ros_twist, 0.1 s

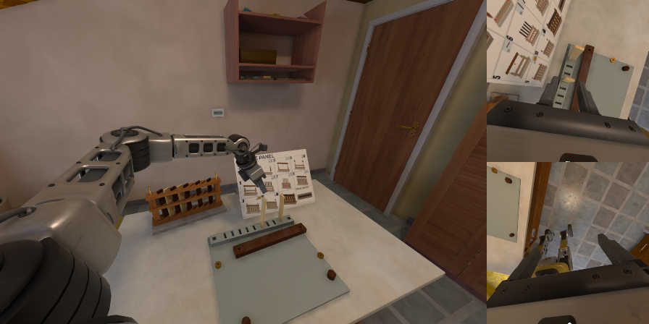R 320 -220 411, 0 0 -100, 0 -100 0, 110. L 568 340 229, 40 -21 -89, -46 -89 0, 37. Base. Head 39 25. Camera 112 58 584, 70 57 -42, 63 -78 0

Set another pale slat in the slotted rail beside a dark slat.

right_twist: {linear: {x: 0.000, y: 0.000, z: 0.000}, angular: {x: 0.00, y: 0.00, z: 0.00}}
right_gripper: {position: 0.110}
left_twist: {linear: {x: 0.014, y: -0.026, z: -0.042}, angular: {x: 0.00, y: 0.01, z: -0.19}}
left_gripper: {position: 0.037}
cmd_vel: {linear: {x: 0.000, y: 0.000}, angular: {z: 0.00}}
head: {pan: 0.00, tilt: 0.00}
